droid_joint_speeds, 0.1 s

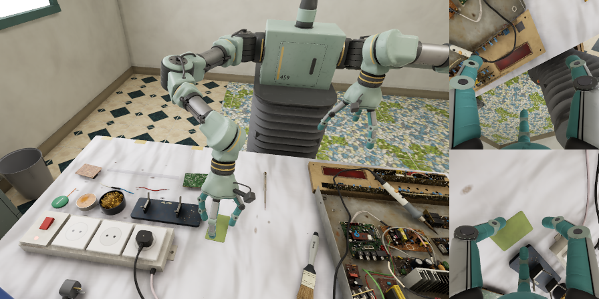R joints 92 33 -103 79 -127 76 -84, 673 -221 40, 40 -3 -92, 38 -91 19, 70, tips 0 -43 146, 37 21 147, -37 21 147. L joints 108 38 -88 124 -108 113 -40, 379 142 184, 0 0 -100, 0 -100 0, 142, tips 0 82 147, 71 -41 147, -71 -41 147. Torso joints 199. Camera 1035 -167 601, -76 -8 -64, -13 99 3

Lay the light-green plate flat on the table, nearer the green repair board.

[-0.08, -0.02, 0.00, -0.06, -0.02, -0.07, 0.02, 0.51, 0.000, 0.000, 0.000, 0.000, 0.000, 0.000, 0.000, 0.000, 0.000, 0.00, 0.00, 0.00, 0.00, 0.00, 0.00, 0.00, 0.00, 0.000, 0.000, 0.000, 0.000, 0.000, 0.000, 0.000, 0.000, 0.000, 0.000]
